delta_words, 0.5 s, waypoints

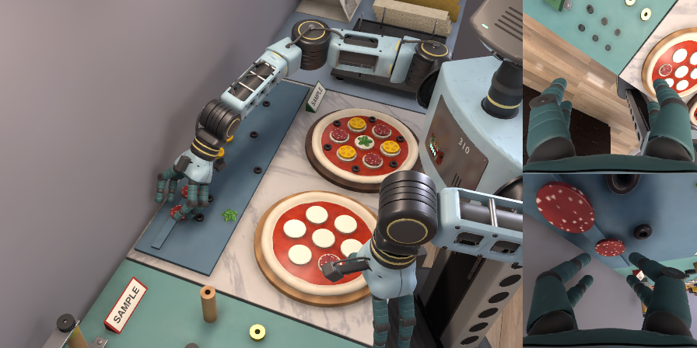R -175 912 745, -46 77 -44, 69 0 -73, 50, tips 18 -33 131, 19 33 131, -19 33 131, -19 -33 131. L 178 697 389, 0 100 0, -22 0 98, 112, tips 19 66 131, 19 -66 131, -19 -66 131, -19 66 131. Base. Camera 964, 1 73 68, 100 -2 0

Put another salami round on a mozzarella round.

R down 13 away 1 tipaway 0 close 1t500499500i500499500m500500500r500501500 L right 0
